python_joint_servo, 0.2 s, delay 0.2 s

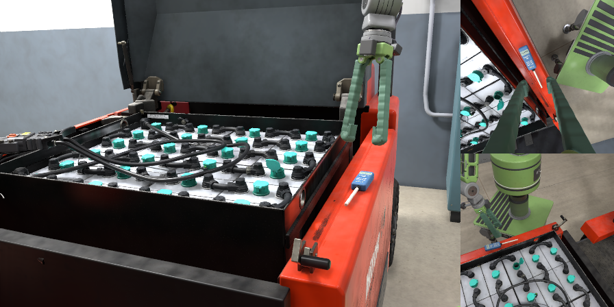R joints 92 52 104 22 36 -137, 124 -498 148, 23 15 -96, -43 90 4, 56. Torso joints 95. Camera 795 373 449, -33 -89 -30, -93 36 -5
arm.servo_j([1.608, 0.901, 1.810, 0.392, 0.636, -2.385])
arm.gripper.move(0.056)
torso.move(0.095)

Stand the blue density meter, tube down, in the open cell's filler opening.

arm.servo_j([1.717, 1.113, 1.483, 0.356, 0.875, -2.651])
